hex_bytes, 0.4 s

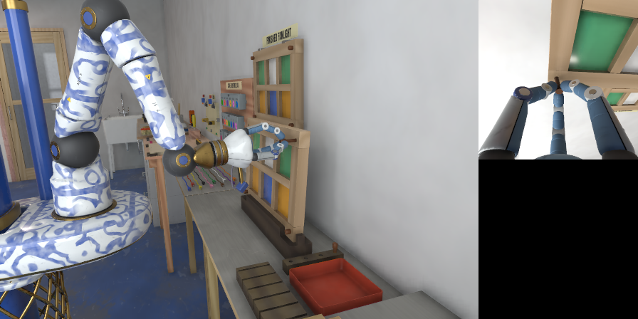R 94 143 793, 92 -5 39, -38 -41 83, 8, tips 0 -11 147, 11 6 146, -10 7 146. Base. Camera 1263, -1 22 97, 100 4 0

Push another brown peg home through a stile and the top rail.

8137FF7707D17907FCFFF800800800800800800800800800800800800
